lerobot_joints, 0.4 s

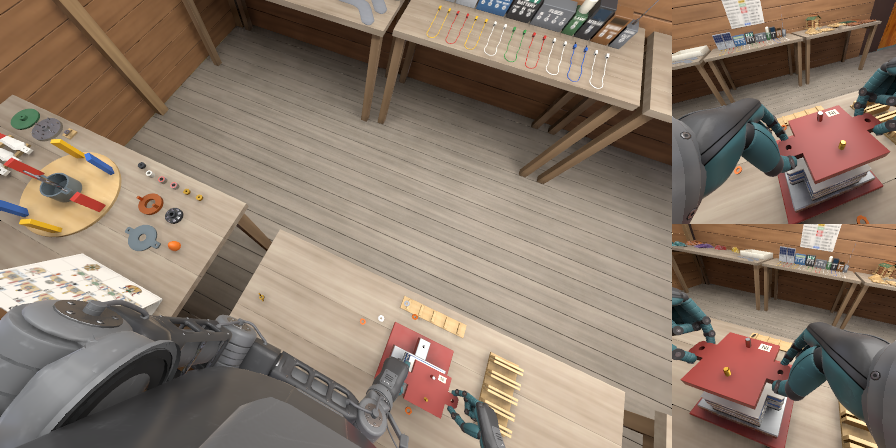R joints 24 88 -116 107 81 40 12, 132 -389 179, 0 44 -90, 100 0 0, 14, tips 16 27 124, 16 68 125, 6 45 62, -10 43 56. L joints 0 -2 -92 83 -42 -68 111, 130 -234 177, 1 -42 -91, -100 -1 0, 14, tips 17 -27 124, 18 -67 126, 7 -45 63, -10 -43 56. Torso joints 739. Base. Camera 208 24 995, 30 15 -94, 44 -90 0
{"right_j1.pos": 23.7, "right_j2.pos": 87.9, "right_j3.pos": -116.1, "right_j4.pos": 106.7, "right_j5.pos": 80.5, "right_j6.pos": 40.2, "right_j7.pos": 11.8, "right_grip.pos": 15, "right_thumb_x.pos": 15.6, "right_thumb_y.pos": 27.2, "right_thumb_z.pos": 124.1, "right_index_x.pos": 16.2, "right_index_y.pos": 67.5, "right_index_z.pos": 125.5, "right_middle_x.pos": 6.3, "right_middle_y.pos": 45.4, "right_middle_z.pos": 62.5, "right_ring_x.pos": -9.9, "right_ring_y.pos": 42.9, "right_ring_z.pos": 55.5, "left_j1.pos": -0.5, "left_j2.pos": -1.8, "left_j3.pos": -91.8, "left_j4.pos": 83.3, "left_j5.pos": -42.0, "left_j6.pos": -68.4, "left_j7.pos": 110.8, "left_grip.pos": 15, "left_thumb_x.pos": 17.3, "left_thumb_y.pos": -27.0, "left_thumb_z.pos": 124.2, "left_index_x.pos": 18.2, "left_index_y.pos": -67.4, "left_index_z.pos": 125.7, "left_middle_x.pos": 6.8, "left_middle_y.pos": -45.0, "left_middle_z.pos": 62.7, "left_ring_x.pos": -9.9, "left_ring_y.pos": -42.9, "left_ring_z.pos": 55.6, "t1.pos": 738.6, "forward.pos": 0.0, "left.pos": 0.0, "turn_left.pos": 0.0}

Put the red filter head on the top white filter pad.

{"right_j1.pos": 23.4, "right_j2.pos": 86.4, "right_j3.pos": -116.0, "right_j4.pos": 104.8, "right_j5.pos": 80.6, "right_j6.pos": 40.7, "right_j7.pos": 13.1, "right_grip.pos": 0, "right_thumb_x.pos": 20.9, "right_thumb_y.pos": 58.3, "right_thumb_z.pos": 112.0, "right_index_x.pos": 20.0, "right_index_y.pos": 35.8, "right_index_z.pos": 112.0, "right_middle_x.pos": 6.3, "right_middle_y.pos": 44.6, "right_middle_z.pos": 63.0, "right_ring_x.pos": -9.9, "right_ring_y.pos": 42.9, "right_ring_z.pos": 55.4, "left_j1.pos": -0.2, "left_j2.pos": -2.6, "left_j3.pos": -91.5, "left_j4.pos": 81.8, "left_j5.pos": -41.4, "left_j6.pos": -67.6, "left_j7.pos": 110.4, "left_grip.pos": 0, "left_thumb_x.pos": 20.6, "left_thumb_y.pos": -58.0, "left_thumb_z.pos": 112.1, "left_index_x.pos": 20.2, "left_index_y.pos": -36.7, "left_index_z.pos": 112.9, "left_middle_x.pos": 6.8, "left_middle_y.pos": -44.5, "left_middle_z.pos": 63.0, "left_ring_x.pos": -9.9, "left_ring_y.pos": -42.6, "left_ring_z.pos": 55.9, "t1.pos": 738.7, "forward.pos": 0.1, "left.pos": 0.1, "turn_left.pos": 0.0}
